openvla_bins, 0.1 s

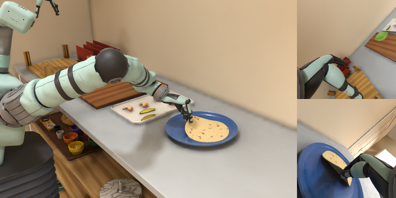R 137 73 1127, 37 91 19, 79 -21 -57, 0, tips 14 36 106, 15 47 107, 6 38 53. L -473 -393 1517, 5 92 39, -81 26 -52, 81, tips 13 10 103, 18 -89 104, 3 -90 105. Base. Camera 552, -5 -92 -39

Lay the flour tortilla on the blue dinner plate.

127 129 129 128 128 128 0 128 128 128 128 128 128 128 128 128 128 128 128 128 128 128 255 128 128 128 128 128 128 128 128 128 128 128 128
